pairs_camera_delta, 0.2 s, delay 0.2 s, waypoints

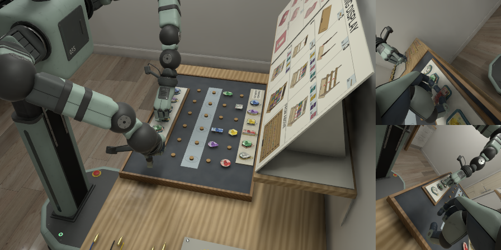R -97 98 1001, 3 76 65, 15 -65 75, 10, tips 15 23 90, 14 56 91, 5 37 62, -8 34 55. L -87 -23 1208, 3 70 71, 24 -69 68, 6, tips 15 -26 91, 15 -50 91, 6 -38 53, -8 -36 48. Base. Camera 805, -3 -76 -65

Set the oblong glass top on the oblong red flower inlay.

R: position x=+0 y=+0 z=+0 rotation rx=-0.2 ry=+0.0 rz=-0.1 grip=-1 thumb thumb_x=+0 thumb_y=+0 thumb_z=+0 index index_x=+1 index_y=-1 index_z=+0 middle middle_x=+0 middle_y=+0 middle_z=+0 ring ring_x=+0 ring_y=+0 ring_z=-1 | L: position x=+0 y=+0 z=+0 rotation rx=-0.3 ry=+0.1 rz=-0.1 grip=-1 middle middle_x=+0 middle_y=+0 middle_z=+0 ring ring_x=+0 ring_y=+0 ring_z=+0 | base forward=+1 left=+0 turn_left=+0.0
